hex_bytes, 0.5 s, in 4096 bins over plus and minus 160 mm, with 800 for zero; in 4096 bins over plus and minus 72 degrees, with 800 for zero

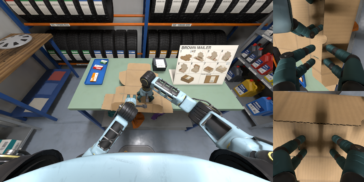R 63 592 346, 0 100 0, -100 0 -1, 57, tips 19 -36 131, 19 37 131, -19 35 131, -19 -36 131. L -32 541 292, 2 77 64, -4 64 -77, 22, tips 19 23 129, 19 -14 128, -19 -15 128, -19 20 129. Base. Head 0 55. Camera 1490, 0 82 58, 100 0 0

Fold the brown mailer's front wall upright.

8068017FD8008008007F18088107F48007EB80980081A7FD8008067F27FF7E78747D9802800A087FF853818800783820800791822800860816800800800800800
